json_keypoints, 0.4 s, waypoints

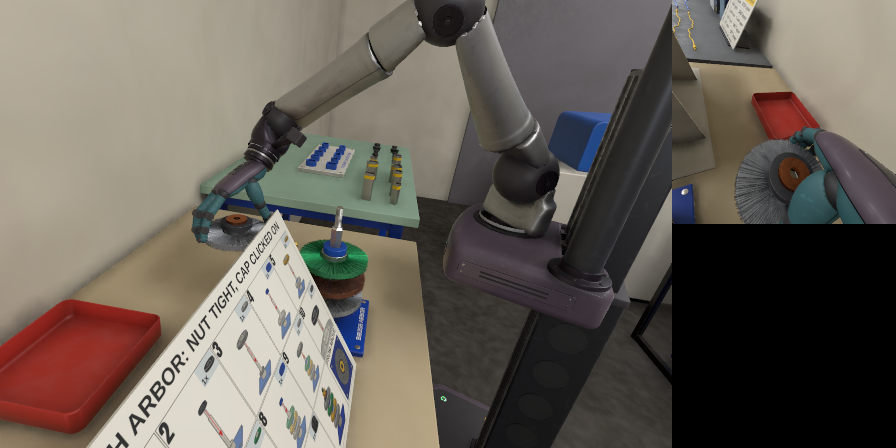R 491 321 154, -25 12 -96, 42 91 1, 96, tips 15 -13 121, 21 118 116, 4 118 118, -13 114 117, -29 110 98. Base. Camera 61 796 478, 40 -82 -41, -87 -48 11
{"arm": {"points": [521.7, 305.9, 269.4, 467.0, 268.2, 153.8, 515.9, 373.4, 154.6], "thumb": [14.7, -12.7, 121.2], "index": [20.9, 117.7, 116.3], "middle": [3.8, 117.8, 118.4], "ring": [-13.0, 114.1, 117.2], "little": [-28.6, 110.5, 98.1]}, "base": [0.0, 0.0, 0.000]}

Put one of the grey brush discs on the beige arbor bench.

{"arm": {"points": [537.5, 307.9, 159.6, 481.1, 274.3, 43.6, 537.3, 375.8, 45.0], "thumb": [15.9, 15.7, 125.3], "index": [20.1, 103.9, 121.5], "middle": [4.1, 108.0, 120.7], "ring": [-12.6, 110.6, 118.4], "little": [-28.5, 110.6, 98.1]}, "base": [0.2, 0.2, 0.000]}
